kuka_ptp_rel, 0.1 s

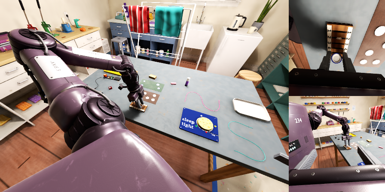R joints 27 68 -21 126 -43 55 -117, 339 -71 282, -28 96 -7, 96 28 1, 110. L joints 43 116 -65 122 -52 18 48, 311 437 36, 16 -24 -96, 83 55 0, 30. Torso joints 680. Camera 97 69 553, 38 58 -72, 84 -55 0

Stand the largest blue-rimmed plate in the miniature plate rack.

L: GRIP(28.4)
